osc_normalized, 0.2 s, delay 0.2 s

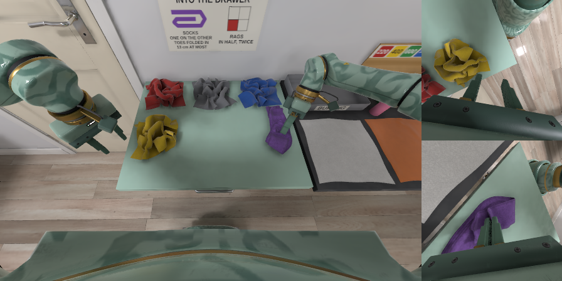R 486 -266 790, -42 25 -87, -75 44 49, 3. L 374 258 902, 0 -1 -100, -77 64 -1, 43. Base. Head 0 60. Camera 168 0 1271, 50 0 -87, 0 -100 0

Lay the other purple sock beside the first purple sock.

[0.019, -0.013, 0.004, 0.000, 0.000, 0.000, 0.59, 0.000, 0.000, 0.000, 0.000, 0.000, 0.000, 0.21, 0.000, 0.000, 0.000, 0.000, 0.000]
